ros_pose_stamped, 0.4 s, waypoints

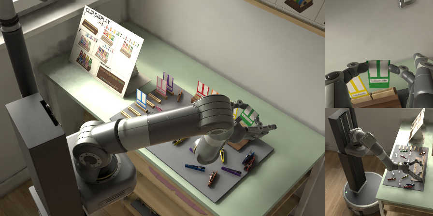R 719 -18 164, 98 22 2, 21 -90 -39, 49, tips 0 -38 161, 30 100 174, 0 34 162, -30 94 176. Base. Camera -231 -852 1361, 38 61 -69, 84 -54 0
pose: {position: {x: 0.7186, y: -0.0176, z: 0.1640}, orientation: {x: -0.697, y: 0.063, z: -0.681, w: 0.216}}
gripper: {position: 0.0486}
thumb: {thumb_x: 0.0000, thumb_y: -0.0379, thumb_z: 0.1610}
index: {index_x: 0.0303, index_y: 0.1004, index_z: 0.1744}
middle: {middle_x: 0.0000, middle_y: 0.0340, middle_z: 0.1624}
ring: {ring_x: -0.0303, ring_y: 0.0942, ring_z: 0.1759}
base: {forward: 0.0000, left: 0.0000, turn_left: 0.000}

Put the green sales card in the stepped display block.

pose: {position: {x: 0.7174, y: -0.0176, z: 0.1493}, orientation: {x: -0.697, y: 0.063, z: -0.681, w: 0.216}}
gripper: {position: 0.0336}
thumb: {thumb_x: 0.0000, thumb_y: -0.0335, thumb_z: 0.1600}
index: {index_x: 0.0303, index_y: 0.1001, index_z: 0.1745}
middle: {middle_x: 0.0000, middle_y: 0.0267, middle_z: 0.1600}
ring: {ring_x: -0.0303, ring_y: 0.0943, ring_z: 0.1758}
base: {forward: 0.0001, left: 0.0000, turn_left: 0.000}
